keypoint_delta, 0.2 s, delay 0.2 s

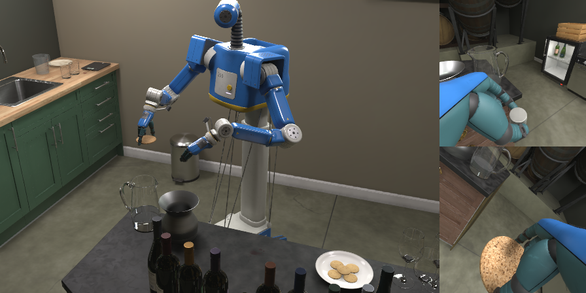R -367 978 2100, -1 100 -2, -49 -2 -87, 67, tips 15 -9 123, 15 102 124, 6 44 72. L -153 945 1836, -53 76 36, 56 0 83, 16, tips 15 -25 124, 15 -68 125, 6 -44 72. Base. Camera 1127, 0 44 90, 100 0 0

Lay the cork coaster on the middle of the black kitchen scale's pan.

R499500501492501486507501512t500504501i500497501m500500500 L499500501497500496502500503t500498500i500502499m500500500 B562438441
